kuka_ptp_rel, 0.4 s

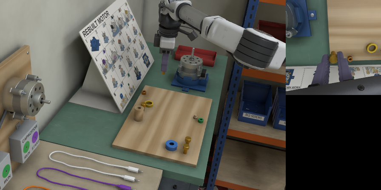R joints -50 109 88 103 71 88 -58, 730 -26 110, 0 0 -100, -10 99 0, 17. Torso joints 588. Camera 635 1193 737, 11 -84 -53, -98 -18 8

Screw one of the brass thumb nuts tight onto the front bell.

PTP_REL {A1 -0.63, A2 0.38, A3 -6.76, A4 9.21, A5 -2.49, A6 2.68, A7 -42.25}
GRIP(12.2)
SET_torso({t1 -1.4})
